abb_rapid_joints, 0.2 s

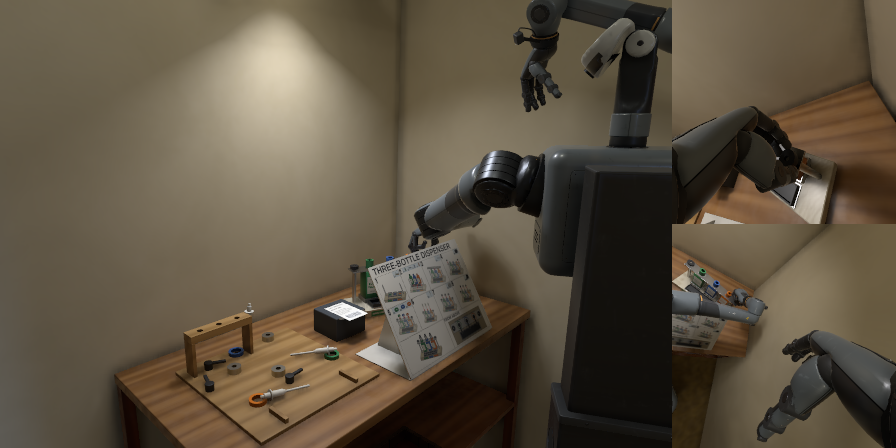R joints 143 30 -81 62 -69 104 -149, 387 117 691, -7 -39 -92, 89 39 -23, 96, tips 17 -13 122, 29 106 123, 6 107 125, -18 107 121. L joints 44 42 -41 63 23 -96 107, 654 439 171, 0 1 -100, -3 -100 -1, 24, tips 17 -25 123, 25 -66 125, 6 -65 125, -13 -40 66. Torso joints 791. Base. Camera -967 267 653, 93 29 -23, 29 -96 -1
T_ROB_R: MoveAbsJ [143.1,30.4,-80.7,62.4,-68.9,104.4,-148.8], vmax, fine, tool0;
T_ROB_R: g_MoveTo 96.0;
T_ROB_R: Set_thumb [16.8,-12.8,121.9];
T_ROB_R: Set_index [29.1,106.0,123.5];
T_ROB_R: Set_middle [5.6,107.0,124.6];
T_ROB_R: Set_ring [-18.0,106.8,121.1];
T_ROB_L: MoveAbsJ [43.7,41.9,-40.7,63.5,23.1,-96.0,107.3], vmax, fine, tool0;
T_ROB_L: g_MoveTo 24.4;
T_ROB_L: Set_thumb [16.9,-24.7,123.3];
T_ROB_L: Set_index [25.2,-66.1,124.7];
T_ROB_L: Set_middle [5.6,-65.1,124.7];
T_ROB_L: Set_ring [-13.1,-40.2,66.5];
Set_torso [790.6];
Set_base [0.0,0.0,0.0];

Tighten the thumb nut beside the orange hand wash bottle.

T_ROB_R: Set_thumb [16.8,-12.7,121.9];
T_ROB_R: Set_index [29.1,105.9,123.5];
T_ROB_L: MoveAbsJ [43.7,41.9,-40.7,63.6,23.1,-96.0,107.3], vmax, fine, tool0;
T_ROB_L: g_MoveTo 6.7;
T_ROB_L: Set_thumb [18.4,-43.5,119.4];
T_ROB_L: Set_index [24.7,-60.6,123.1];
T_ROB_L: Set_middle [5.6,-59.6,122.2];
T_ROB_L: Set_ring [-13.1,-40.2,63.5];
